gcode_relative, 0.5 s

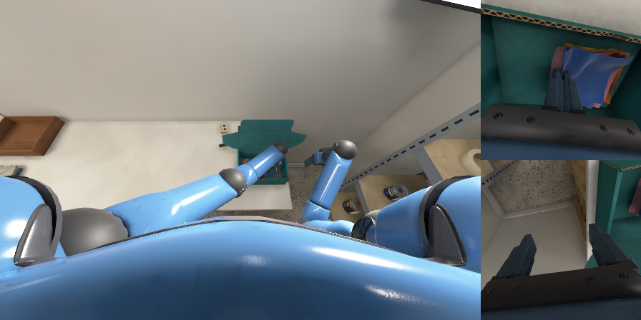R 441 -372 201, 24 1 -97, -1 100 0, 80. L 467 -151 67, 0 12 -99, 0 99 12, 3. Base. Head 0 63. Camera 94 0 916, 46 0 -89, 0 -100 0

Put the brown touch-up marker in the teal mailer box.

T2 G91 G1 X0.1 Y-1.1 Z-0.6 A0.0 B0.0 C0.0 S13.2
